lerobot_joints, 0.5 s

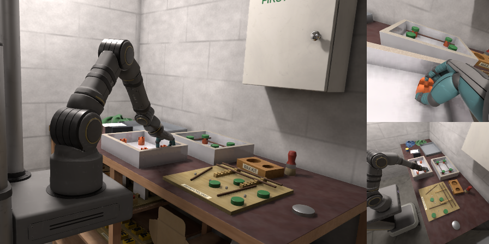R joints -29 34 4 105 85 -18 -29, 533 273 859, 17 42 -89, 93 -36 0, 24, tips 13 20 104, 18 56 106, 3 56 106. Torso joints 512. Camera -231 -779 1199, 63 76 -17, 78 -63 6
{"j1.pos": -29.5, "j2.pos": 34.0, "j3.pos": 4.1, "j4.pos": 104.8, "j5.pos": 85.2, "j6.pos": -17.8, "j7.pos": -29.4, "grip.pos": 30, "thumb_x.pos": 13.2, "thumb_y.pos": 19.5, "thumb_z.pos": 104.3, "index_x.pos": 17.9, "index_y.pos": 55.7, "index_z.pos": 105.6, "middle_x.pos": 3.1, "middle_y.pos": 56.4, "middle_z.pos": 105.5, "t1.pos": 511.9}

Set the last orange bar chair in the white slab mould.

{"j1.pos": -29.5, "j2.pos": 34.6, "j3.pos": 4.1, "j4.pos": 104.2, "j5.pos": 86.2, "j6.pos": -17.9, "j7.pos": -30.5, "grip.pos": 11, "thumb_x.pos": 13.4, "thumb_y.pos": 22.4, "thumb_z.pos": 103.8, "index_x.pos": 17.7, "index_y.pos": 52.9, "index_z.pos": 105.2, "middle_x.pos": 3.4, "middle_y.pos": 55.0, "middle_z.pos": 104.9, "t1.pos": 511.8}
